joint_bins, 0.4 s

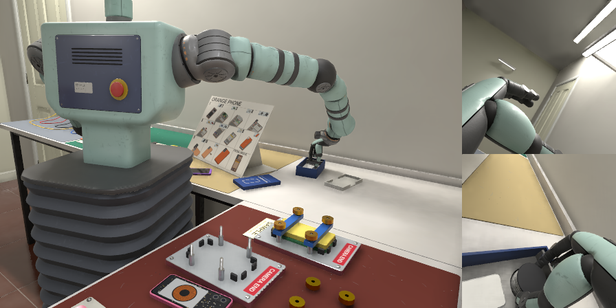R joints 63 69 -101 52 -21 45 92, 521 -474 25, -6 15 -99, 88 47 2, 22, tips 13 15 104, 13 63 105, 5 38 53. L joints 35 18 -4 130 97 89 -106, 487 327 483, 97 21 11, 24 -87 -44, 81, tips 13 10 103, 18 -89 104, 3 -89 105. Torso joints 313. Base. Camera -729 -521 386, 92 28 -27, 30 -96 2

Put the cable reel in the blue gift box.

130 130 127 131 127 128 130 93 127 118 129 127 139 129 128 128 128 128 128 128 128 128 128 128 255 128 128 128 128 128 128 128 128 128 128 128 128 128
